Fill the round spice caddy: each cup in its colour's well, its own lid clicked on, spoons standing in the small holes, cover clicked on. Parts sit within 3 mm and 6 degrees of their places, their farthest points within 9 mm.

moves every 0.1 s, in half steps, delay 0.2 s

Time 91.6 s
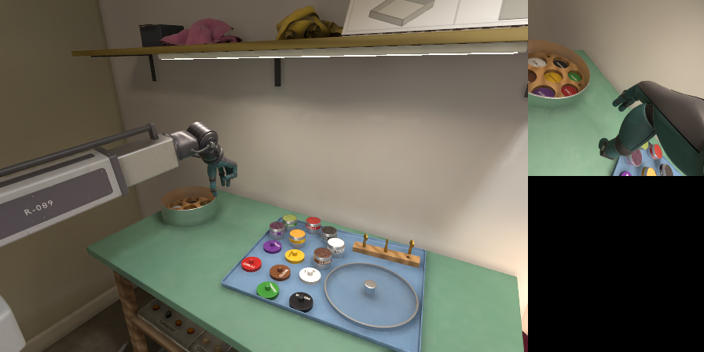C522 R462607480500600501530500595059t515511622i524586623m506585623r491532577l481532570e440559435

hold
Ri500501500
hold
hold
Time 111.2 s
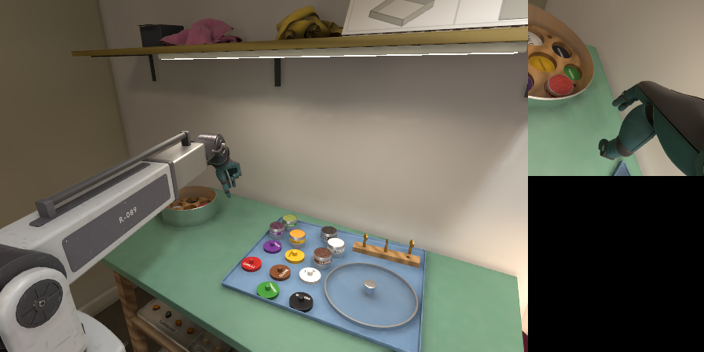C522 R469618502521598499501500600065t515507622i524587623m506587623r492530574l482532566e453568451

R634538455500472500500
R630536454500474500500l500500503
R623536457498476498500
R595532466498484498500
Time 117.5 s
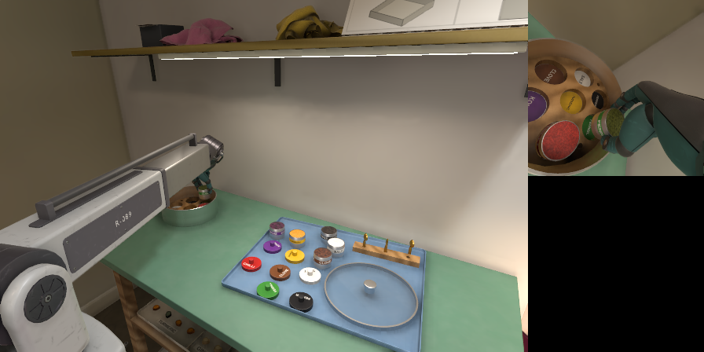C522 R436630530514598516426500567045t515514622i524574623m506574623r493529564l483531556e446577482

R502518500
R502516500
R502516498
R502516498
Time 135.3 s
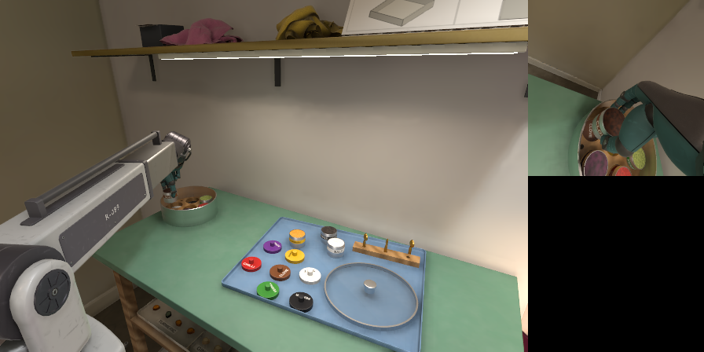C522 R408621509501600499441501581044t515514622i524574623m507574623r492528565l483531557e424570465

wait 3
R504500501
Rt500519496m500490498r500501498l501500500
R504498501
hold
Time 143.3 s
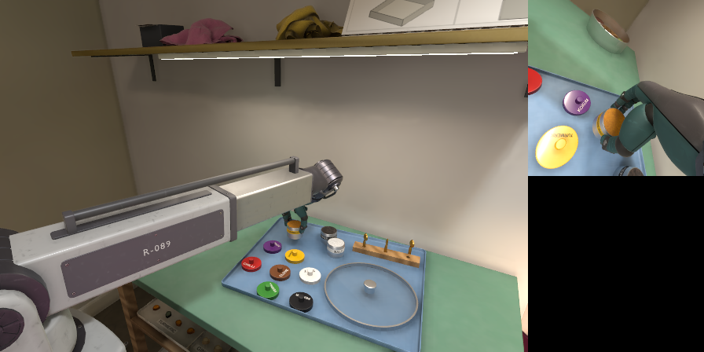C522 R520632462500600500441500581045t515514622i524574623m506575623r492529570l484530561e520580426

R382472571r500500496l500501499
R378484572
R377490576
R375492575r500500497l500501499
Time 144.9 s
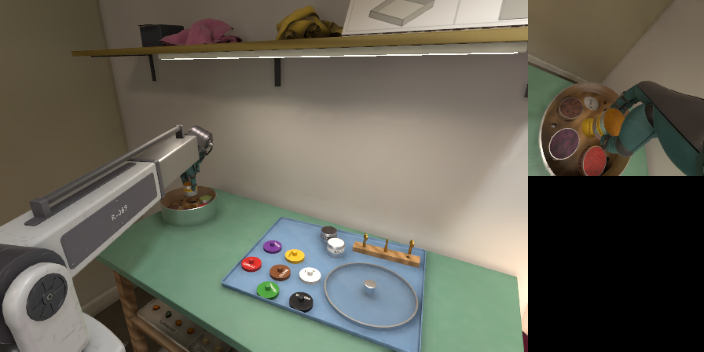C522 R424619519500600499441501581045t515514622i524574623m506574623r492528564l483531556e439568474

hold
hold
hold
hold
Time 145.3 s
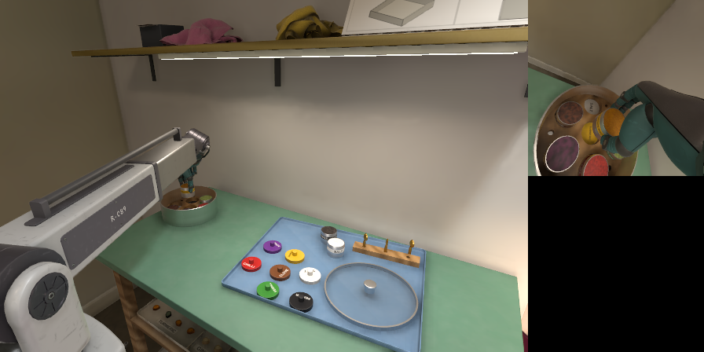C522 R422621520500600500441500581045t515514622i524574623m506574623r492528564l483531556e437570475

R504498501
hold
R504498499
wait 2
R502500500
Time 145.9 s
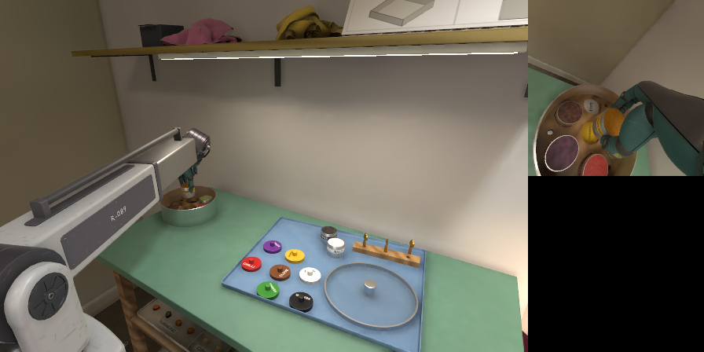C522 R423621520500600500441500581045t515514622i524574623m506574623r492528564l483531556e437570475

R502512500
R500532502
R500548502
R500556500
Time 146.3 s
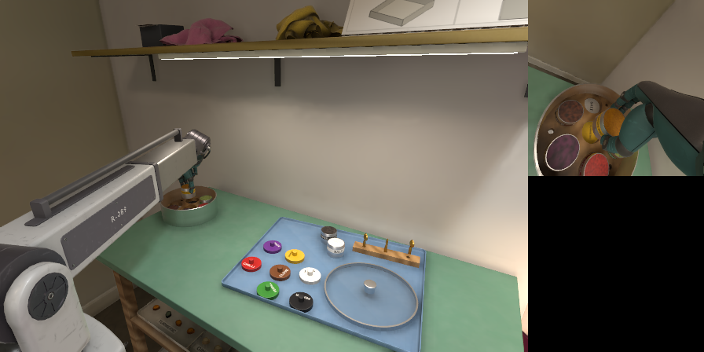C522 R423623520500600500441500581045t515514622i524574623m506574623r492528564l483531556e437571475

R500550498
R502534500
R502522500
R502516500
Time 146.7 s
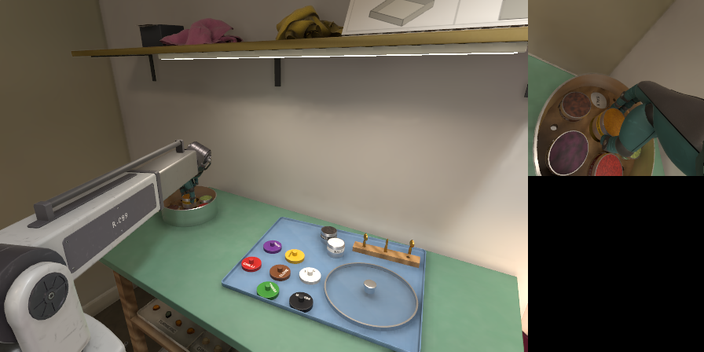C522 R422633520500600500441500581045t515514622i524574623m506574623r492528564l483531556e437580475

R502516500
R502518500
R502514500
hold
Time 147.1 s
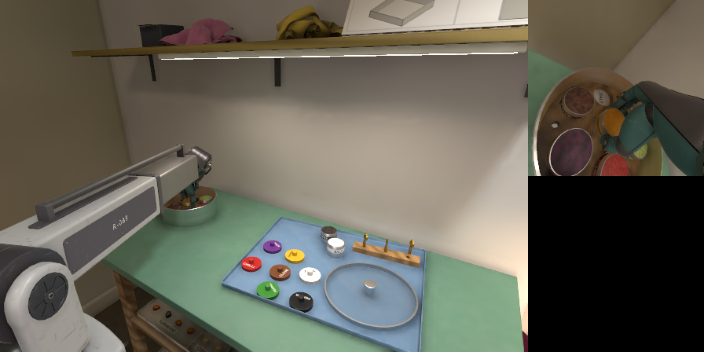C522 R422637520500600500441500581045t515514622i524574623m506574623r492528564l483531556e437584476

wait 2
R502502500t500510499i499495500m500494499
Rt499500500i500501500m500501500r500500501
R502504500t500499500r500500501
Rr500500499
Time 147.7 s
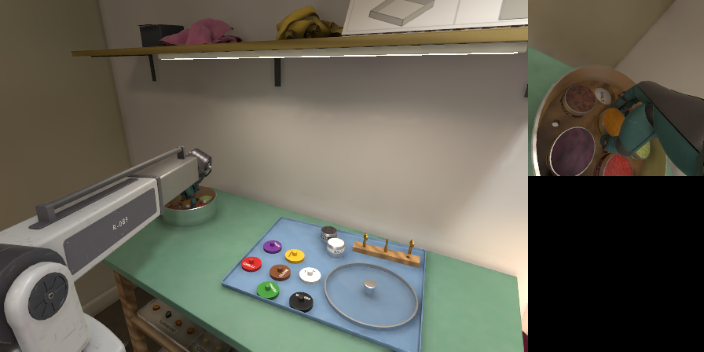C522 R422639520500600500441500581045t515514622i524574623m506575623r492528564l483531556e437586476

R500502498t500499500i500501500m500501500r500500499
R502498498t500499500
R504478499t500495500i500505500m500505500r500500501
R511452498t500493499i500510500m500510499r499501506l500500502
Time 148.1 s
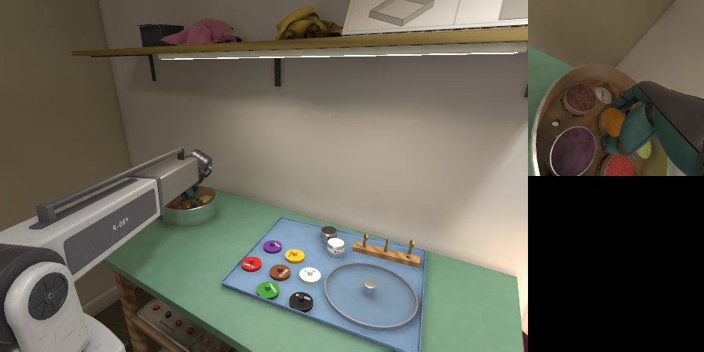C522 R422639520500600500441500581048t515513622i524576623m506577623r492528565l483531556e437586476

R537432484500504500500t500495500m500509500l499500507
R570426470500512500500t500499500i500506500r499502509l499500510
R599446457500524500500m500502500r500502508l499501507
R614468451500534500500t500502500i500501500r500501503
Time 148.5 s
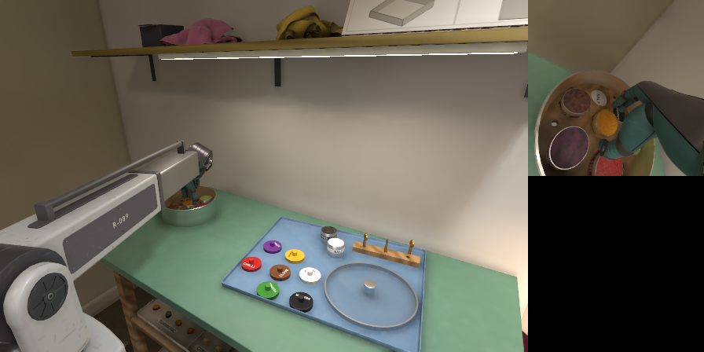C522 R425631519500600500442500581063t515506622i524584623m506585623r492529569l483531559e439579474

R621490448500542500500r500501503l500501505
R623502447500546500500
R623508447500546500500
R625510447500546500500
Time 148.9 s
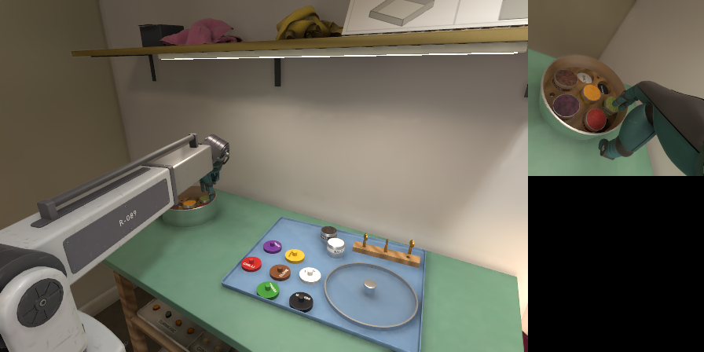C522 R447623509500600500461500592064t515508622i524587623m506587623r491531576l482532567e453572461

R623510449498546498500l500500501
R625510447498546498500
R623510447500546498500
R623512447500546498500
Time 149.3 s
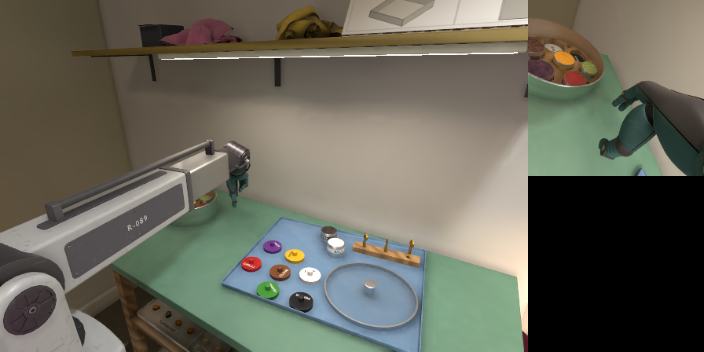C522 R472625498499600500493500600064t515508622i524587623m506587623r491531578l482532570e467574448

R621512448498546500500
R623512449498546500500
R623510449500546498500
R623510449500546498500
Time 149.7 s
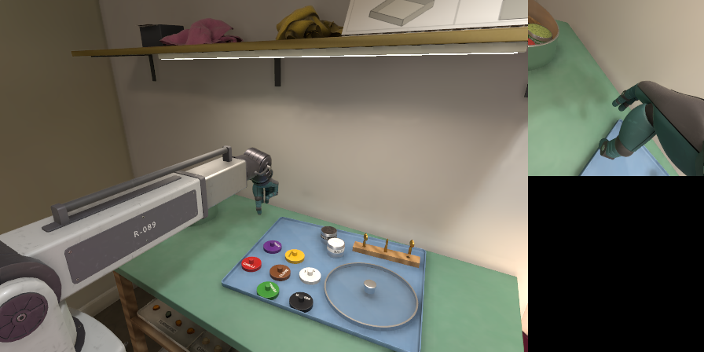C522 R497627486499600500526500597064t515508622i524587623m506587623r491531578l482532570e480575438

R623510449498546498500
R625512449498546498500
R619512450498540498500
R612514453500532498500
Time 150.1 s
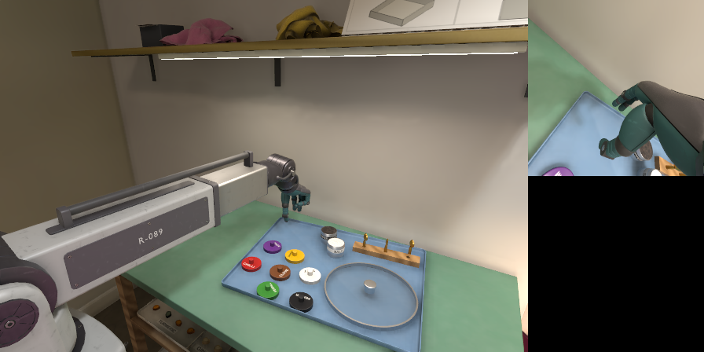C522 R523629475499600500556500583064t515508622i524587623m506587623r491531578l482532570e495577431

R588514463500520498500
R559514476498510498500
R530510489
hold
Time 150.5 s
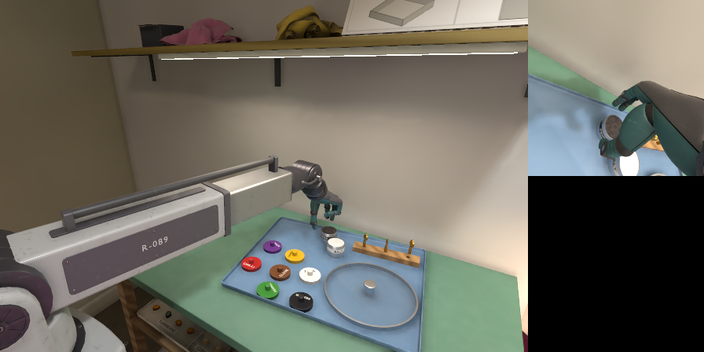C522 R545631465500600501573500568064t515508622i524587623m506587623r491531578l482532570e509579426

R500502502500500500500
hold
R500500502
hold
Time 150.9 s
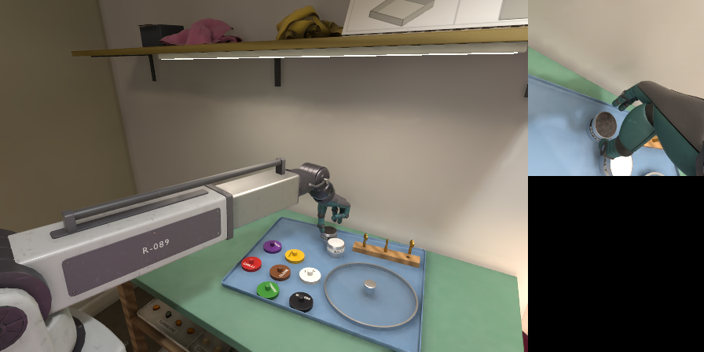C522 R548632464500600500574500567064t515508622i524587623m506587623r491531578l482532570e512580426

hold
R500500502
R497500504
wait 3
R502520500t500504500i500496500m500497500
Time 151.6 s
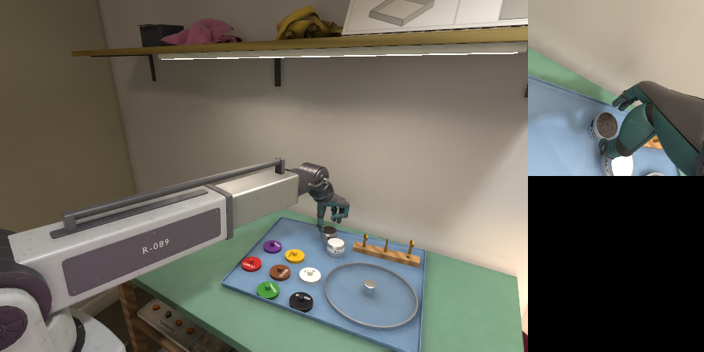C522 R548632464500600500574500567064t515508622i524587623m506587623r491531578l482532570e512580426

R502536500t500507500i500493500m500493500
R502538500t500510500i500490500m500490500
R500526502t500510500i500489500m500489500
R500514502t500502500i500497500m500493500
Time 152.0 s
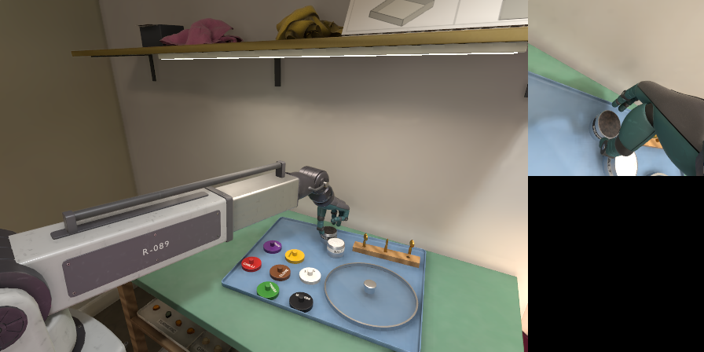C522 R548636464500600500574500567058t515511622i524583623m506584623r491531578l482532570e512583426

R500506502i499500500m500500499r500500499
Rt501508498i499497500m500498499r500499496l501500497
Rt502515496i499493499m500495498l502499496
R500500500m500494499r500499496
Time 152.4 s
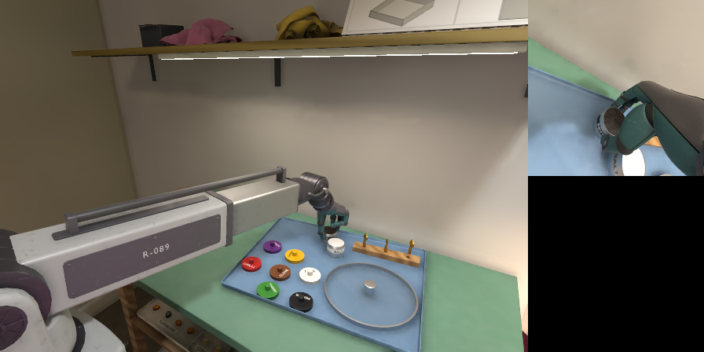C522 R548639464500600500574500567048t515515623i524577623m506577623r491531578l482532570e512586426

Rt501517496i499488498m500488498r500499496l502500496
R500496500i499488499r500499496l501500496
R500478502m500489498r500499496
R493456505i499490499r500499496l501499496
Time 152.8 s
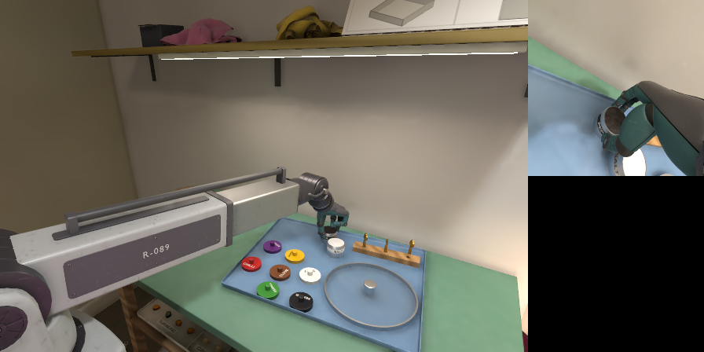C522 R548640464500600500574500567045t515517621i524577623m506577622r492530574l483531565e512587426

R470430519m500491498r500499496l501500496
R441416534500504500500
R410428551500508500500r500499496l500500498
R389454564500512500500
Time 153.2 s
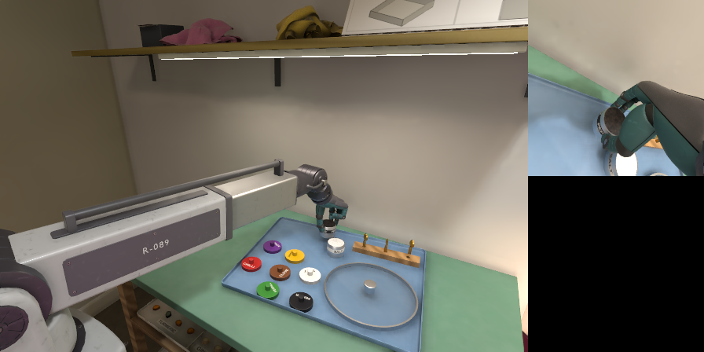C522 R546631465500600500574500567044t515516622i524576623m506576623r492529570l484530560e510579427

R378474572500514500500r500500496l500500499
R378486572500516502500
R375492573500516502500
R375494573500516500500
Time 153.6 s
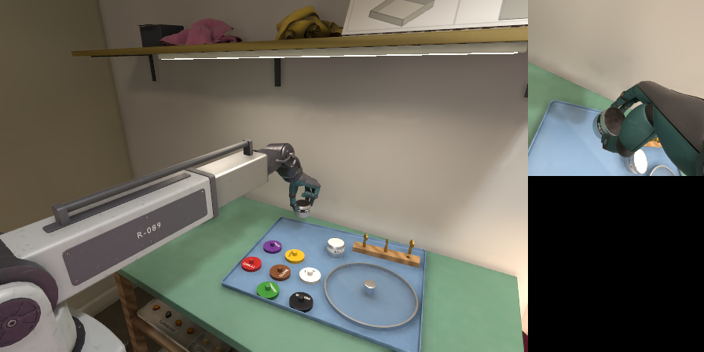C522 R525620477501600500579500561044t515516622i524576623m506576623r492528566l483531558e490570438

R375496573500516500500
R376496571500516502500
R376496571500516502500
R378494572502516502500
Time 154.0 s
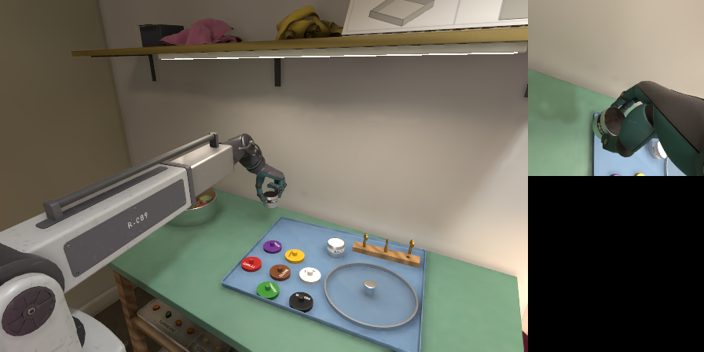C522 R499619492501600500586499551044t515516622i524576623m506576623r492528565l483531557e466569453

R378494572502516502500
R378494572500516502500
R378496572500514500500
R376496571500516500500
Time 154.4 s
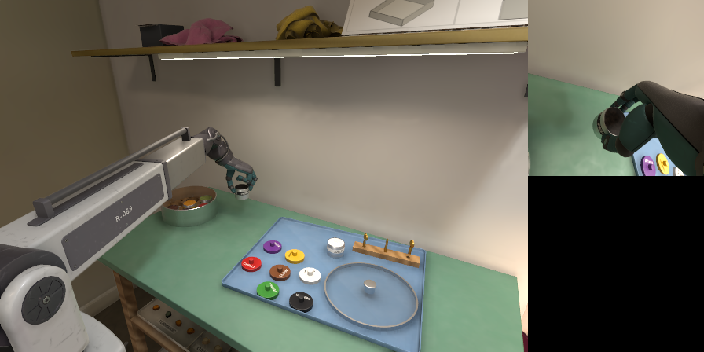C522 R473618507500600500592500540044t515516622i524576623m506576623r492528565l483531557e443568469

R378496570500516502500
R378496570500516502500
R380500570500514502500
R387506565500510502500
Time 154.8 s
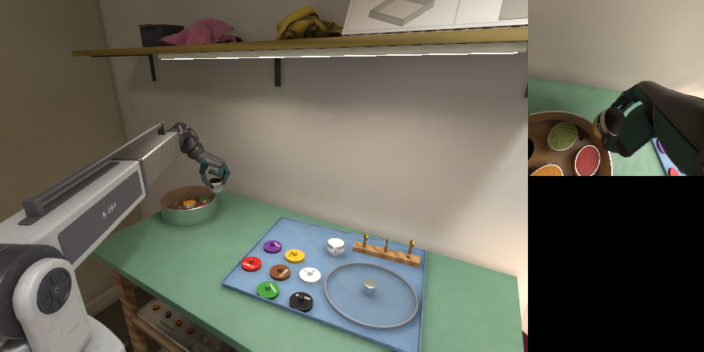C522 R447617522501600500596499529044t515516622i524576623m506576623r492528565l483531557e420567486

R416518548500506502500
R448524529
R479518515
hold
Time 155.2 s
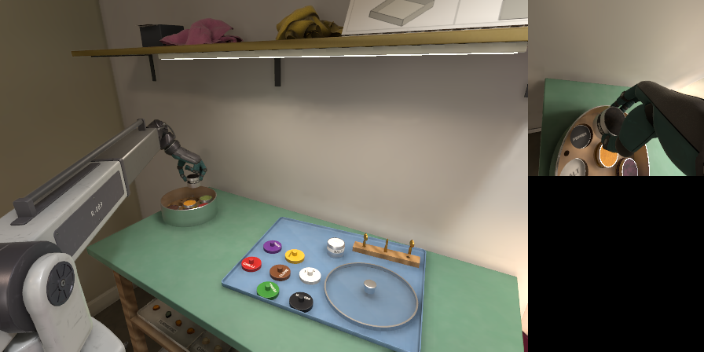C522 R424619535500600499598500521044t515516622i524576623m506576623r492528565l483531557e399568501

hold
hold
hold
hold
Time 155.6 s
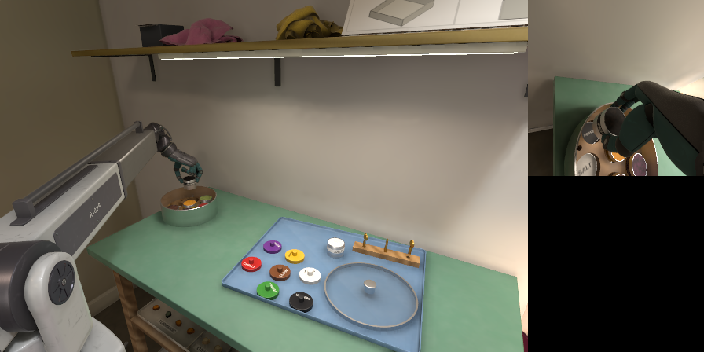C522 R421621537500600500598500521044t515516622i524576623m506576623r492528565l483531557e397570503

R504498499
hold
hold
hold
R502524498
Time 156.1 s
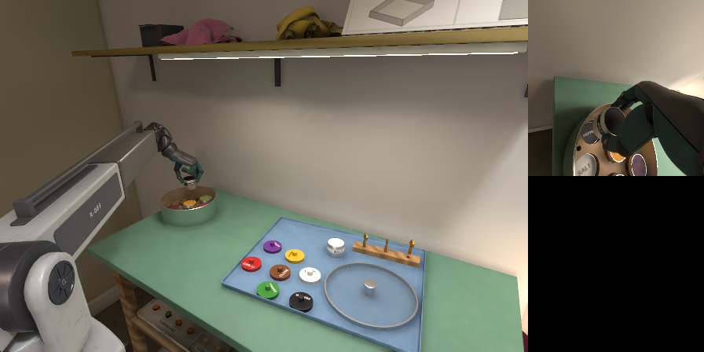C522 R422621537500600500598500521044t515516622i524576623m506576623r492528565l483531557e397570503

R505548497
R504560499
R504556501
R502544500
